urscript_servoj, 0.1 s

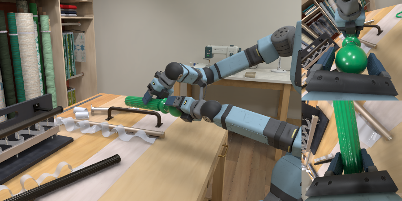R joints 48 44 -46 99 -152 93 119, 684 -394 202, 47 -35 -81, -88 -17 -44, 49. L joints 54 2 -68 74 -92 20 -78, 641 -231 220, 26 -95 -15, -76 -11 -63, 85. Torso joints 436. Camera 1147 711 546, -37 -89 -27, -92 39 0
servoj([0.8352, 0.7729, -0.8075, 1.7214, -2.6558, 1.6299, 2.0743]) # right
rq_move(121) # right
servoj([0.9474, 0.0322, -1.1807, 1.2888, -1.6060, 0.3444, -1.3691]) # left
rq_move(23) # left
set_torso([0.436])

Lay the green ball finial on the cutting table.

servoj([0.8356, 0.7735, -0.8057, 1.7249, -2.6540, 1.6322, 2.0754]) # right
rq_move(148) # right
servoj([0.9531, 0.0374, -1.1938, 1.2935, -1.6015, 0.3302, -1.8364]) # left
